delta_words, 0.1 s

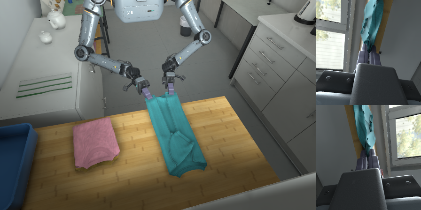R -26 692 616, 50 10 -86, 3 -99 -11, 6. L 93 692 650, 3 11 -99, -3 99 11, 6. Base. Camera 1600, 2 77 63, 100 -3 0

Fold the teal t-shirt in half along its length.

R left 3 up 7 away 10 tipaway 2 tipleft 1 close 1 L left 2 up 7 away 9 tipaway 1 close 1
